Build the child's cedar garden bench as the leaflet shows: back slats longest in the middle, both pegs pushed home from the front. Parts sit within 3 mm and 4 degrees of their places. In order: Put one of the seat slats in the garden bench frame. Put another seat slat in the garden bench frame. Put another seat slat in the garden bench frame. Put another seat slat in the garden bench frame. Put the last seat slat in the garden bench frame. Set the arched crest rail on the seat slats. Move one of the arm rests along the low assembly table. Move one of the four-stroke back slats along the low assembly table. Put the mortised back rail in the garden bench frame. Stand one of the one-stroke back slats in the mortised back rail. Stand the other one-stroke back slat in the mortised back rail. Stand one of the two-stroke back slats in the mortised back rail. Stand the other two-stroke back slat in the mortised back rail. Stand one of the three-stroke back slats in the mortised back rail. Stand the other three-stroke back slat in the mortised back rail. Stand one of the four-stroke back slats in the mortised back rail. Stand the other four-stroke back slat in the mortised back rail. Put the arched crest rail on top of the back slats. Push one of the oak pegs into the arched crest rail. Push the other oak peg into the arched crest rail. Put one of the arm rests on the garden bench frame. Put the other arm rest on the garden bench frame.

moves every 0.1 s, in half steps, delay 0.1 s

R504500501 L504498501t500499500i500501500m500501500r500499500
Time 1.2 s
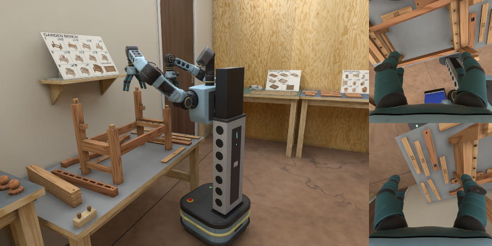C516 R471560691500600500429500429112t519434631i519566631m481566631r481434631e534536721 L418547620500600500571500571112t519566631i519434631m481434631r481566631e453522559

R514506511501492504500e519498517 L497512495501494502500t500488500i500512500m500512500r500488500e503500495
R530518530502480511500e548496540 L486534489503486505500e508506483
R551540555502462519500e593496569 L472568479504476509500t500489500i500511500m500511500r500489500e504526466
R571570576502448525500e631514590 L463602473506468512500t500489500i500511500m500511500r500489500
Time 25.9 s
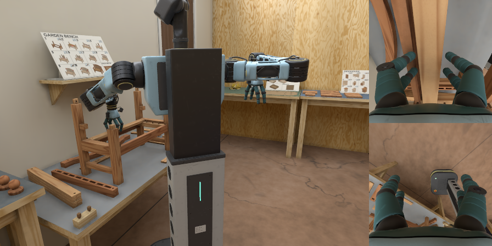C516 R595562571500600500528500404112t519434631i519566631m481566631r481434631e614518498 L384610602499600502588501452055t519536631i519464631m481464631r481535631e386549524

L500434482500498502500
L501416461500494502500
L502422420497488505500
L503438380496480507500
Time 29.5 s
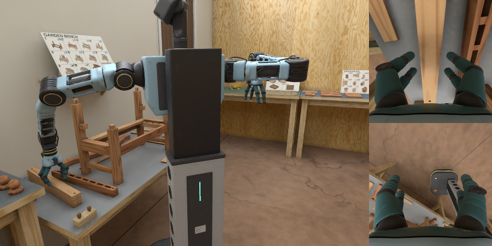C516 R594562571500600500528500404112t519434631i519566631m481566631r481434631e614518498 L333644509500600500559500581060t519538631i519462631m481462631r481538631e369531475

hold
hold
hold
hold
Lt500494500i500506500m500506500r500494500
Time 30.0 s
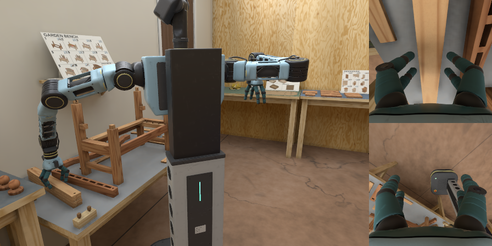C516 R594562571500600500528500404112t519434631i519566631m481566631r481434631e614518498 L333648509500600500559500581060t519538631i519462631m481462631r481538631e370534476

Lt500488500i500512500m500512500r500488500
Lt500488500i500512500m500512500r500488500
Lt500489500i500512500m500512500r500488500
Lt500499500i500501500m500501500r500499500
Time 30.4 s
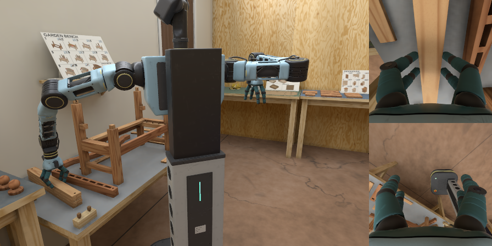C516 R594562571500600500528500404112t519434631i519566631m481566631r481434631e614518498 L333648509500600500559500581042t519528632i519471631m481471631r481529631e370534476

Lt500489496i500516495m500516495r500485496
Lt500479492i500531488m500531488r500471489
Lt500472489i500540481m500540481r500461482
L500494500
L500474500t500474490r500463483
L500450500
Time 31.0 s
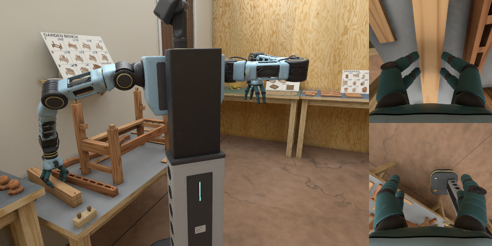C516 R594562571500600500528500404112t519434631i519566631m481566631r481434631e614518498 L333648509500600500559500581038t519526631i519472631m481472631r481527631e370534476

L501420502498498500500
L502398509495494497500
L504374519488488491500
L505354532481480485500
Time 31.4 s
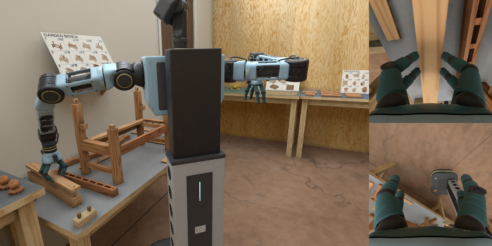C516 R594562571500600500528500404112t519434631i519566631m481566631r481434631e614518498 L333638509500600499559501581038t519526630i519472631m481472631r481527631e369527473

L508344543475472482500
L517342551472466481500
L535344551471462483500
L556346550474458488500
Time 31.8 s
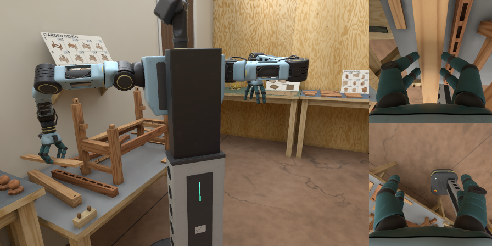C516 R594562571500600500528500404112t519434631i519566631m481566631r481434631e614518498 L335616515509599489548506587038t519526630i519472631m481472631r481527631e369519471

L577350547477454493500
L593356542478452497500
L606364539482452500500
L614372539485452503500e506480483
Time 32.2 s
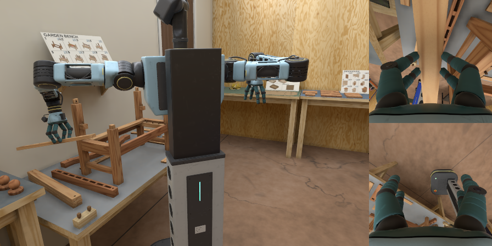C516 R594562571500600500528500404112t519434631i519566631m481566631r481434631e614518498 L344593522517596479528515595038t519526630i519472631m481472631r481527631e369515470

L623388545488450506500
L628406550492450508500
L632436561498450510500
L632468570503450513500
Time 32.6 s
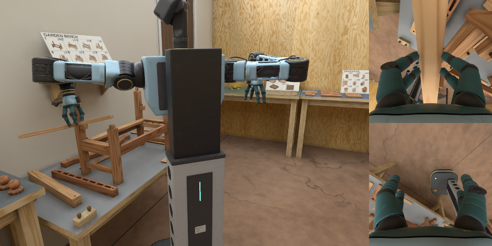C516 R594562571500600500528500404112t519434631i519566631m481566631r481434631e614518498 L362575529519596478502522598038t519526630i519472631m481472631r481527631e370512468

L629506581509452516500
L626536593514456520500
L619556606516456520500
L613562616518456519500
